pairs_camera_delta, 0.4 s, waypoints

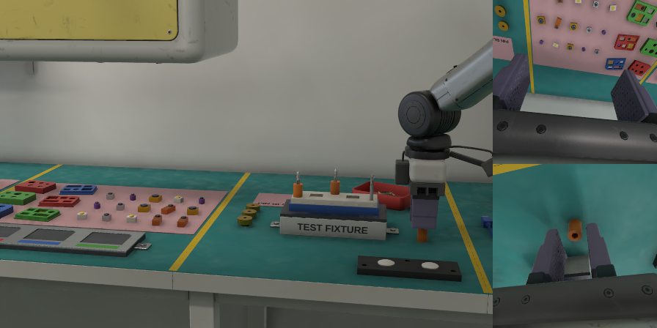R 288 88 1095, 0 97 22, -18 22 -96, 28. L -195 -186 1148, 0 98 22, -98 -4 18, 94. Base. Camera 369, 0 -97 -22

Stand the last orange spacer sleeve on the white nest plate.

R: position x=+0 y=+21 z=+5 rotation rx=+0.0 ry=+0.2 rz=+0.1 | L: position x=+0 y=+0 z=+0 | base forward=+0 left=+0 turn_left=+0.0
